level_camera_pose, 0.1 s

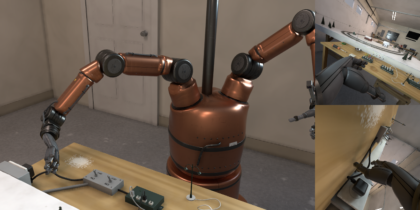R -391 548 864, -48 40 -78, 85 0 -53, 48, tips 60 46 90, 21 107 93, 3 105 102, -12 97 99. L 481 423 919, -90 35 -26, -27 3 96, 81, tips 13 10 103, 18 -89 104, 3 -89 105, -11 -90 102. Camera 1358, 0 36 93, 100 0 0
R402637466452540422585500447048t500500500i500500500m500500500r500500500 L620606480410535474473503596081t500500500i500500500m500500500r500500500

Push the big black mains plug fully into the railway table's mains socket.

R402637466452540422585500447021t486542472i501509492m501519488r498520488
